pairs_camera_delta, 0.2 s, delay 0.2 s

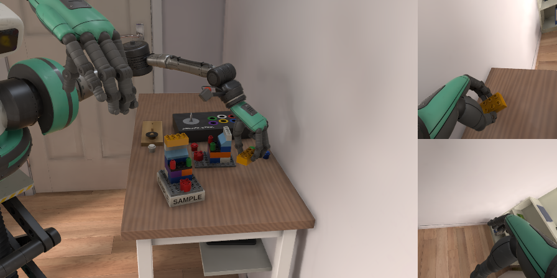R -154 -64 480, -4 90 43, 85 25 -46, 96, tips 15 -12 123, 21 106 124, 4 106 125, -13 107 122, -28 104 102. L 106 39 940, -3 91 42, -83 -26 50, 26, tips 15 -25 124, 23 -66 126, 7 -66 125, -10 -42 57, -22 -41 52. Base. Camera 537, 4 -90 -43

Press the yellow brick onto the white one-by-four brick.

R: position x=+0 y=+0 z=+0 rotation rx=-0.1 ry=+0.0 rz=+0.0 | L: position x=-24 y=-54 z=+43 rotation rx=+0.8 ry=-16.4 rz=-7.1 grip=-15 thumb thumb_x=+3 thumb_y=-26 thumb_z=-9 index index_x=-2 index_y=+13 index_z=-4 middle middle_x=-1 middle_y=+13 middle_z=-5 ring ring_x=-1 ring_y=+0 ring_z=+0 little little_x=+0 little_y=-1 little_z=-1 | base forward=+0 left=+0 turn_left=+0.0
